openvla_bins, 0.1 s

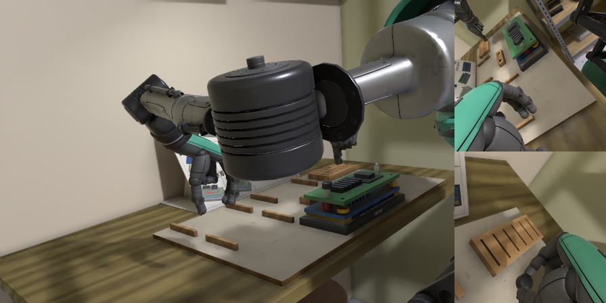R 335 21 1299, 9 97 23, 38 -25 89, 9, tips 15 29 124, 15 62 125, 7 45 63, -10 43 56, -22 42 51. L -21 90 770, 9 98 18, -72 19 -67, 48, tips 15 -15 124, 23 -78 125, 7 -78 126, -10 -40 66, -21 -39 59. Base. Camera 1178, -9 -98 -18

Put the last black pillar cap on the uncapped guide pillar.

132 127 110 127 132 128 0 128 128 128 128 128 128 128 128 128 128 128 128 128 128 128 128 128 128 128 128 128 128 128 128 128 128 128 128 128 128 128 128 128 128 128 128 128 128 128 128
